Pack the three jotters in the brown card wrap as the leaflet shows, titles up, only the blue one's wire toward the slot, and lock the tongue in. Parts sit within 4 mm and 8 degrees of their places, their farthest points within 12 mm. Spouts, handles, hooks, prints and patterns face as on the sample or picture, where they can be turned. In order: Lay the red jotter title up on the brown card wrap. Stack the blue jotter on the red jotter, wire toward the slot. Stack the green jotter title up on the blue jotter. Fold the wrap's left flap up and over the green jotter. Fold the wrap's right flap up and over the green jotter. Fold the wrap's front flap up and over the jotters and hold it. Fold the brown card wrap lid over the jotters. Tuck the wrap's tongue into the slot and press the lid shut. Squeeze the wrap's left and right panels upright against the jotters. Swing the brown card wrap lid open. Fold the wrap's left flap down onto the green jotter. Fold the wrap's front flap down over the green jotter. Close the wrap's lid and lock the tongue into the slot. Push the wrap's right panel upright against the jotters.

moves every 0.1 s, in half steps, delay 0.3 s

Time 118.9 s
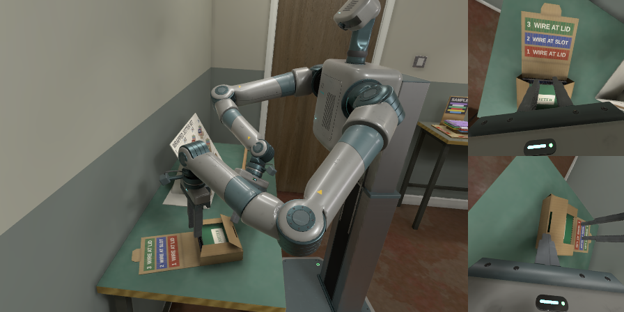C525 R509656450465578448417449479000e495575555 L476652431501600506448495585036e542600376

L447506495513452492500
L446506494512452489500
L446506494512452489500
L443504495514452490500
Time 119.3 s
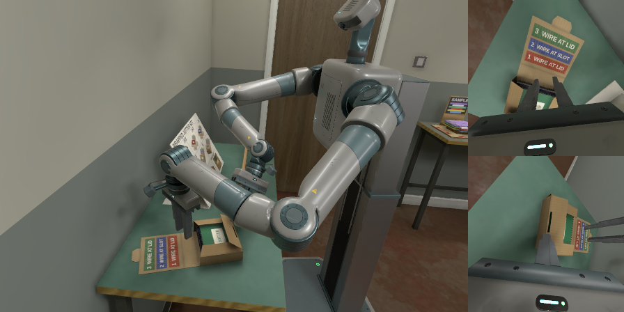C525 R509656450465578448417449479000e495575555 L467653430504599515427493568036e539601380

L443504495513452492500
L443504495513452492500
L445506496511454491500
L443506495511454491500
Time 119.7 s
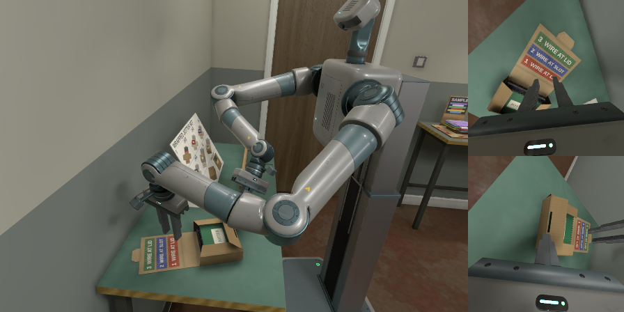C525 R509656450465578448417449479000e495575555 L458654428505597523411493546036e535601384

L443504495511452491500
L443504495511452491500
L443506495513452492500
L443504495513452492500
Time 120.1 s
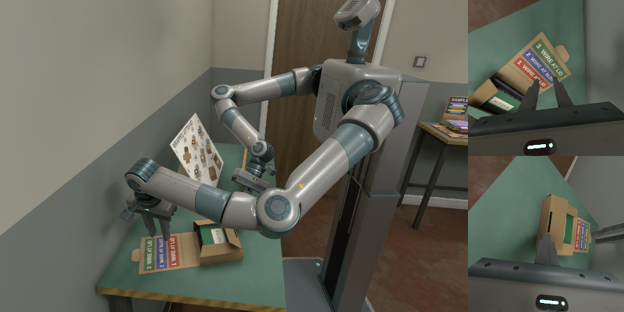C525 R509656450465578448417449479000e495575555 L449655427503595531402496521036e530600389

L443506495513452492500
L446518494511456491500
L450534495510462492500
L463548494506474495500
